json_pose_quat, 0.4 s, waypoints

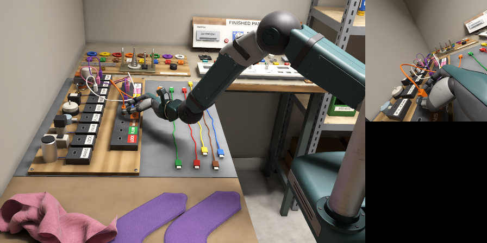R 519 605 60, 2 94 -34, 100 -2 0, 11, tips 16 29 124, 17 65 126, 7 44 64. Base. Camera -525 523 608, 87 -9 -49, -7 -100 6
{"arm": {"position": [0.519, 0.605, 0.060], "rotation": [0.401, -0.585, -0.574, -0.409], "gripper": 0.011, "thumb": [0.016, 0.029, 0.124], "index": [0.017, 0.065, 0.126], "middle": [0.007, 0.044, 0.064]}, "base": [0.000, 0.000, 0.000]}

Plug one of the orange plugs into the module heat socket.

{"arm": {"position": [0.519, 0.608, 0.077], "gripper": 0.012, "thumb": [0.015, 0.027, 0.124], "index": [0.015, 0.067, 0.126], "middle": [0.006, 0.043, 0.071]}}
